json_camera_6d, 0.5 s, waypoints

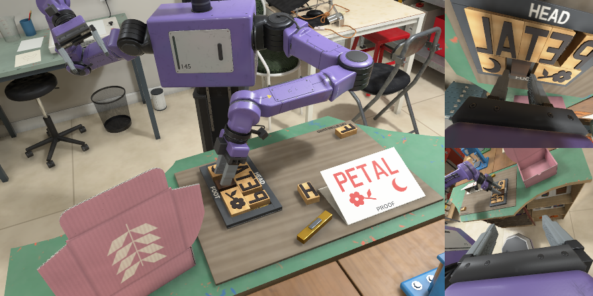R -391 -260 1065, 54 84 -7, -84 52 -17, 94. L 2 75 999, -26 83 50, 33 56 -76, 40. Base. Camera 738, -10 -78 -62
{"right": {"position": [-0.391, -0.260, 1.065], "rotation": [0.109, -0.149, -0.983, -0.837, 0.520, -0.172], "gripper": 0.094}, "left": {"position": [0.002, 0.075, 0.999], "rotation": [0.909, 0.034, 0.416, 0.327, 0.561, -0.760], "gripper": 0.040}, "base": [0.000, 0.000, 0.000]}

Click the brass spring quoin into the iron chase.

{"right": {"position": [-0.391, -0.261, 1.065], "rotation": [0.109, -0.149, -0.983, -0.837, 0.520, -0.172], "gripper": 0.094}, "left": {"position": [0.063, 0.076, 0.934], "rotation": [0.995, 0.093, 0.043, 0.008, 0.349, -0.937], "gripper": 0.053}, "base": [0.000, 0.000, 0.000]}
